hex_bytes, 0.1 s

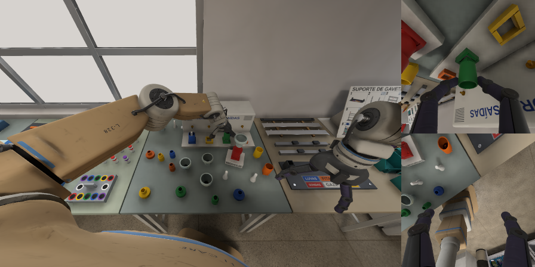R 298 381 145, -6 99 -8, 81 0 -59, 126, tips 0 -74 146, 0 74 147. L 146 522 518, 37 85 38, -71 0 70, 30, tips 0 23 146, 0 -24 146. Base. Head 21 45. Camera 616, 0 72 70, 100 0 0

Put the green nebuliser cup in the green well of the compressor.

80080080080080080000080080080080080080081D7FD823800800800E03800800800800800800800800800800800
